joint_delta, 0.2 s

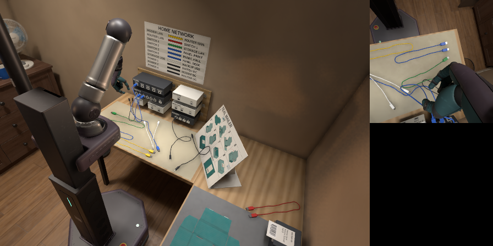R joints 8 39 44 100 -32 60 -81, 462 136 278, 34 -51 -79, -55 57 -61, 13, tips 15 27 124, 15 66 125, 6 43 74, -10 40 66, -21 39 59. Torso joints 782. Base. Camera -411 -650 997, 71 29 -64, 45 -89 9

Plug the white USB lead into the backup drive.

R690499559539587443344501t500500500i500500500m500500500r500500500l501500500 B500500500
